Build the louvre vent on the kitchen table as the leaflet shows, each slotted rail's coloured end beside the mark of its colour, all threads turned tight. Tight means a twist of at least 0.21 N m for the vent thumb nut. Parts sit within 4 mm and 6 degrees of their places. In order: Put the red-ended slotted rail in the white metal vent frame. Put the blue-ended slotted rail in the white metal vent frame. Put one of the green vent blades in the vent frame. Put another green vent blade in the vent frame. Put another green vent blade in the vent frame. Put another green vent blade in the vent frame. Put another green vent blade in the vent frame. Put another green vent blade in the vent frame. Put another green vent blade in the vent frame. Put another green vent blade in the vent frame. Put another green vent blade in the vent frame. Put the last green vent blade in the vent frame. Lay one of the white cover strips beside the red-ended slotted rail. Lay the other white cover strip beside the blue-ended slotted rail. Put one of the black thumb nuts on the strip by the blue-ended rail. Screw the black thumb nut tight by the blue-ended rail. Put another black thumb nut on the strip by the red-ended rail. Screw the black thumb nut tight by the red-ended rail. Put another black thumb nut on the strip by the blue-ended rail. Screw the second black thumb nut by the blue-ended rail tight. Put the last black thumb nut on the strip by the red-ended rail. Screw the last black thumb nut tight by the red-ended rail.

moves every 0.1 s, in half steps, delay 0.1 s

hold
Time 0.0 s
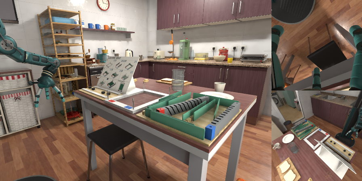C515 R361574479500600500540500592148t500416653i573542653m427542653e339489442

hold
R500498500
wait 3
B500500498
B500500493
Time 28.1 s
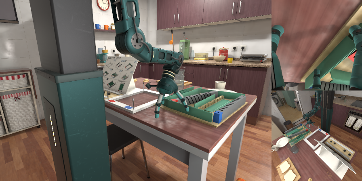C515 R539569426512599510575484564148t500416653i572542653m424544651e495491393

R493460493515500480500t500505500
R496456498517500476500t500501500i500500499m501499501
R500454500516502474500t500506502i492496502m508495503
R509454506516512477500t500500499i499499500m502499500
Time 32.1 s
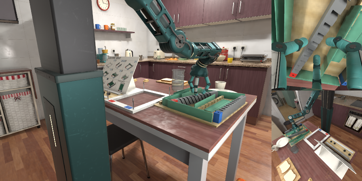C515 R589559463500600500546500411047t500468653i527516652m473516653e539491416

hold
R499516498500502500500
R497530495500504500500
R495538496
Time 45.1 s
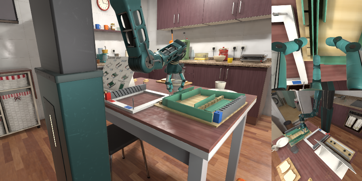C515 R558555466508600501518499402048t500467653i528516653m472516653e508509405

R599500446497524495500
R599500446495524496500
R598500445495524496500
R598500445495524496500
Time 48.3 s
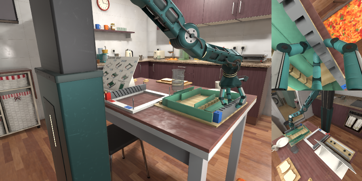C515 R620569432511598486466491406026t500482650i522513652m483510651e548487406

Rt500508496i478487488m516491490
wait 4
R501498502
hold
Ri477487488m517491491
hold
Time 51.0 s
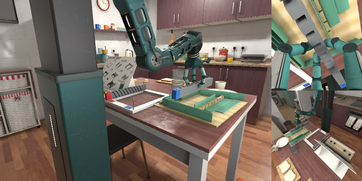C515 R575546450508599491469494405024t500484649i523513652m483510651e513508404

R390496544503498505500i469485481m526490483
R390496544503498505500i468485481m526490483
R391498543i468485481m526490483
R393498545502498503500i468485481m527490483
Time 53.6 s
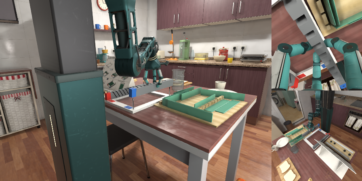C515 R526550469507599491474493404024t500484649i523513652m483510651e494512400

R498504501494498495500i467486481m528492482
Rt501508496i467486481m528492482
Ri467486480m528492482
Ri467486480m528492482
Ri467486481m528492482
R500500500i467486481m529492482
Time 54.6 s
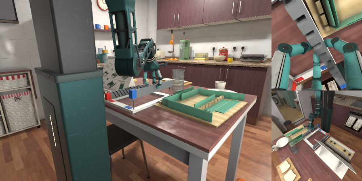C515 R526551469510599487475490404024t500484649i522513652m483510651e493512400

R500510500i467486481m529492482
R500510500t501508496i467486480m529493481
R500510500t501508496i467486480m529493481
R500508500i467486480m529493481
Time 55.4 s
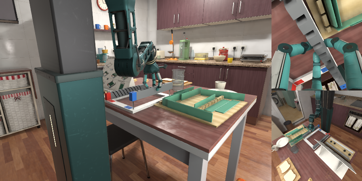C515 R526555469510599487475490404024t500484650i522513652m483510651e493512399

R500502500i467486480m529493481
Ri467486480m529493481
R499504498i467487480m529493481
Rt501507497i467487481m529493482
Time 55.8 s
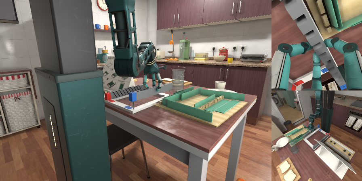C515 R526556469510599487475490404024t500483650i522513652m483510651e493513399

Rt501507497i467487481m529493482
Rt501507497i467487481m529493482
Rt501507497i467487480m530493481
Rt501507497i467487480m530493481
R500504500501500502500t501506497i467487480m530494481
R500514500t501506497i467487480m530494481
R500524500t501506497i467487480m530494481
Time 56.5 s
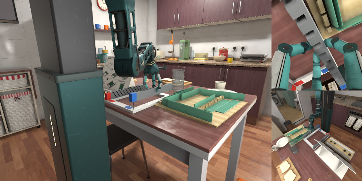C515 R526556469510599488475490404024t500483650i522513652m483510651e493513399

R500528500502500499500t501506497i467487480m530494481
R500530500t501506497i467487480m530494481
R500530500t501506497i467487480m530494481
R500526500t501506497i467487480m530494481
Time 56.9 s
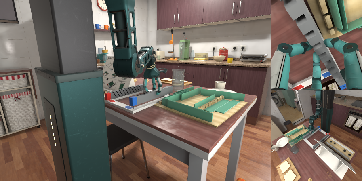C515 R526562469510599489475491404025t500483650i522513652m483510651e492513397

R500520500t501506497i467487480m530494481
R499512498t501506497i467487480m530494481
Ri467487480m530494481
Rt501506498i467487481m530494481
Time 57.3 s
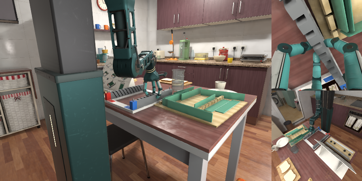C515 R526567469510599489475492404025t500483649i522513652m483510651e492513397

Rt501506498i467487480m530494481
Rt501506498i467487480m530494481
R500500500t500503499i482493492m515495492
Rt500500499i499500500m501500500
Rt500499500i501500500m499500500
Rt500498500i501500500m498501500
Rt500497500i501500500m498501500
Rt500497500i501501500m497502500
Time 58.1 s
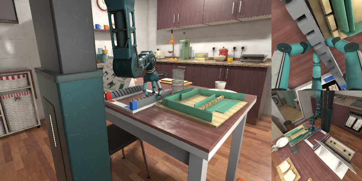C515 R526567469510599489475492404028t500482650i525514652m482510651e492513397

Rt500490502i504503500m492505501
Rt500490502m490506501
Rt500491502
Ri499500500m497502501
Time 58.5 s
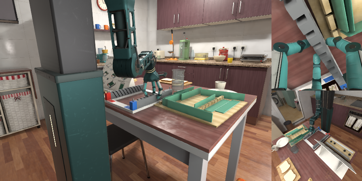C515 R526567469510599489475492404041t500473651i528516653m476514651e492513397

hold
Rt500499501
hold
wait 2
R500484500
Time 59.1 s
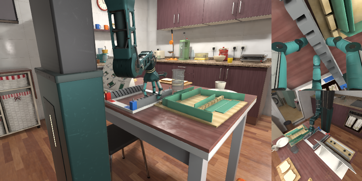C515 R526567469510599489475492404046t500469653i527516652m473516652e492513397

R503468501
R515448497503500501500
R532440490t500503500i498499500m502499500
R564454480502502503500t500509500i493496500m507496500
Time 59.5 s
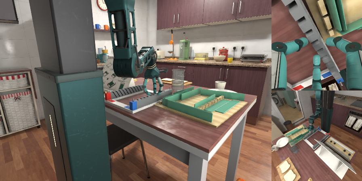C515 R527561469510599489475492403046t500469653i527516652m473516652e492513397

R593478472503502505500t500504500i498499500m503498500
R608492467503504505500t500508497i490494496m510494496
R611496464505504504500t500503500i498499500m502499500
R611494467505504504500t500504500i497498500m503498500
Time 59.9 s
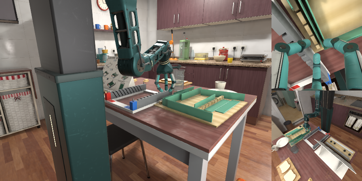C515 R546555463507599492473494404030t500477651i521512651m479512651e497512400

R608494467505502504500t500502501i499499502m501499502
R608494467504502502500i497498501m503498501
R608496467504504502500t500507497i491495496m509495496
R608494467505504504500t500501500i498499500m502499500
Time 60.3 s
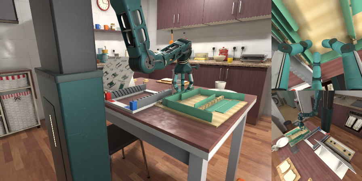C515 R568554456504600496472497404025t500480652i518511653m482511653e508510403

R608496467505504504500t500499501
R600504470505502504500m497502502
R587514474504502502500
R554524483503502501500
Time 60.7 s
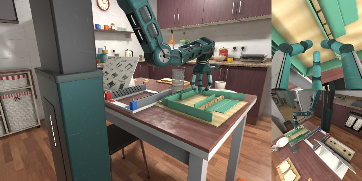C515 R590554450500600499470499405022t500480653i517510652m483510652e523504406

R523530491
R503522498
hold
hold
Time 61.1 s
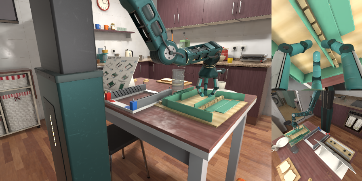C515 R595559448500600500469500405023t500480653i517510652m483510652e529502406

hold
hold
R501514502
R501530502
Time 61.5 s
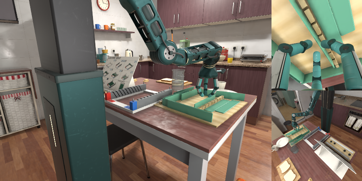C515 R595559448500600500469500405023t500480653i517510652m483510652e528502406

R500538500
R500534500
R500522500
hold
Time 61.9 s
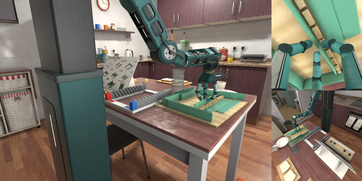C515 R595565449500600500469500405023t500480653i517510652m483510652e529501406

hold
Rt500503500i498499500m502499500
Rt500506500i496498500m504498500
hold
Rt500506500i496497500m504497500
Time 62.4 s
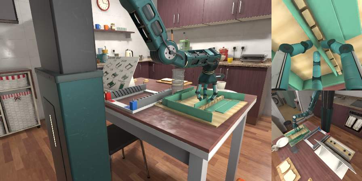C515 R595566449500600500469500405019t500482653i516509653m484509652e529501406

Rt500506500i496497500m504497500
Rt500505500i496497500m504497500
Rt500506500i495497500m505497500
Rt500502500i500500499m505497500
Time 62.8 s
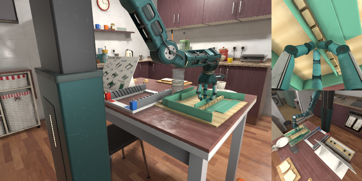C515 R595566449500600500469500405009t500489653i512507653m488507653e529501406

Rt500501499i500500499m505497500
Rt500500499m505497500
Rt500511495i486492493m511494493
Rt500520489i475485484m521488483
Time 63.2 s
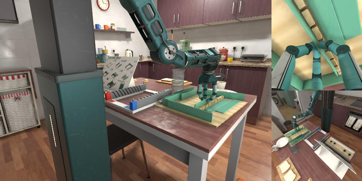C515 R595566449500600500469500405005t500490653i513507653m493504654e529501406

Rt500526484i468481475m528484474
hold
hold
R500484500m527485476
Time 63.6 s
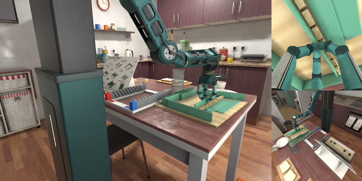C515 R595566449500600500469500405000t500494652i510506652m494503652e529501406

R500464500
R500436500
R492420503499496498500
R464430522494480495500
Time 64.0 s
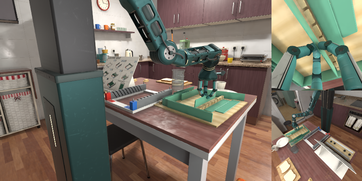C515 R595560449500600500469500405000t500494652i510506652m494503652e528502406

R430458543489462491500
R407482559488450486500
R402492563489446484500
R399494562489444481500
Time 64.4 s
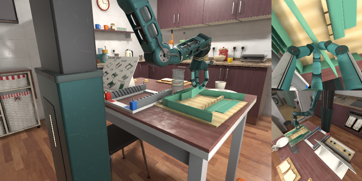C515 R583549456508600495491496401000t500494652i510506652m494503652e521505408

R399492562489444481500
R398490560492444481500
R401490561496444481500
R400490559499442481500
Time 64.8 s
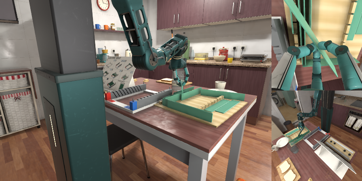C515 R563548468524597494528487405000t500494652i510506652m494503652e510508410

R400492559501442480500
R400494559501442480500
R400498559504440481500
R403504560506440481500
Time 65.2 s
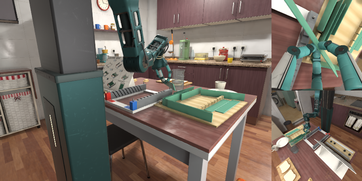C515 R543546481539592507562480424000t500494652i510506652m494503652e500510409

R404510559507442483500
R412520556509446484500
R426528551510452486500
R458534538506468491500
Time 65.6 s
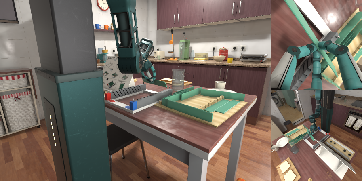C515 R523547493543586528584473453000t500494652i510506652m494503652e495511408

R488532525503484498500
R504518512
hold
hold
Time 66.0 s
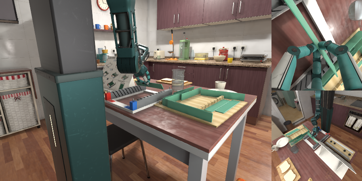C515 R518553499542583537589470466000t500494652i510506652m494503652e494511409

R500500500
hold
R500500500
hold
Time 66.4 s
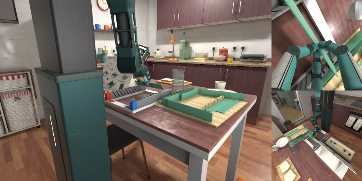C515 R518553499542583537589471466000t500494652i510506652m494503652e494511409

R502502499503498501500
R504506499504496502500
R507510503504496502500
R506512505
R507514507501498502500
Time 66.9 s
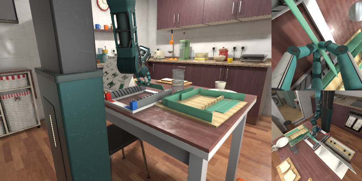C515 R519555500540583540590472467000t500494652i510506652m494503652e494511408

R507516507
R508520509
R511524509
R514528513
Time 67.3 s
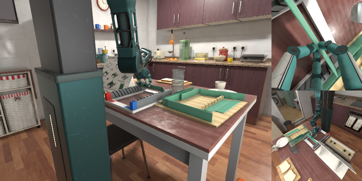C515 R520558501539583540591473468000t500494652i510506652m494503652e495511409

R514530513
R514526513
R511522509
R506514505
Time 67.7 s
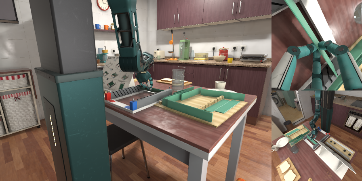C515 R523564504539583540591473467000t500494652i510506652m494503652e496510412

hold
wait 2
Rt500512493i483490490m515492490
Rt500500499i499500500m501500500
Rt500499500i501500500m499500500
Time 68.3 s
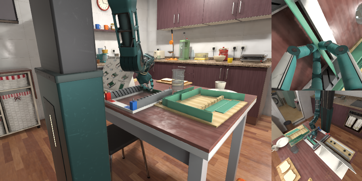C515 R524566505539583541591473468000t500494652i510506653m494503652e497509413

Rt500499500i501501500m499501500
Rt500499500i501500499m499501499
Rt500498499i501501499m498501499
Rt500492500i505503499m494503500
Rt500491500m493504500
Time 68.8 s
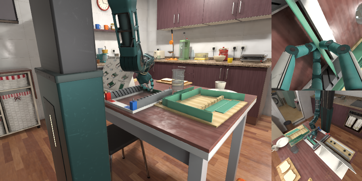C515 R524566504539583541591473468006t500490652i513508653m491505652e497509413

Rt500494501i503502500m495503501
Ri499500500
Ri497498500
Rt500501500
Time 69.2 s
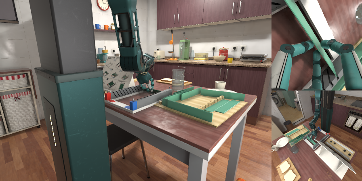C515 R524566505539583541591473468018t500483653i516509652m486508653e497509413

hold
hold
R494486495t500497500i502501500m498501500
R489470488t500496500i504502500m497502500
R488444486500502500500
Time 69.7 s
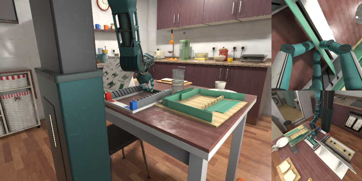C515 R524565504539583541591473468016t500483653i514508652m485508653e497510412

R496428488499508503500
R534434493497526509500
R578456497494546516500
R606472502495560521500
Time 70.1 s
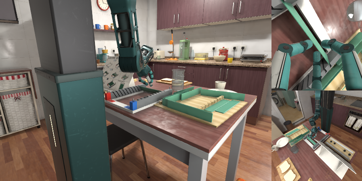C515 R524552502540584537589475461023t500480653i517510652m483510653e497510412

R612480503497564524500
R613482502500564524500
R612480500503564525500
R611478499506564523500
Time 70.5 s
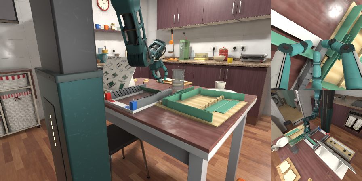C515 R546548502537591518567487427024t500480653i518510652m483510653e506505421

R611480499508562522500
R614482499510560522500
R614480499514560520500
R613480498515560519500
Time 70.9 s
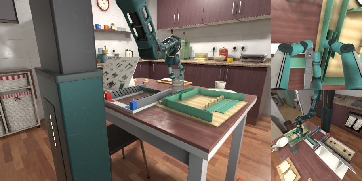C515 R569544501526596508530500405024t500480653i518510652m483510653e519497428

R610480497516558516500
R604482496516556513500
R595484497517550510500
R572488499515538507500
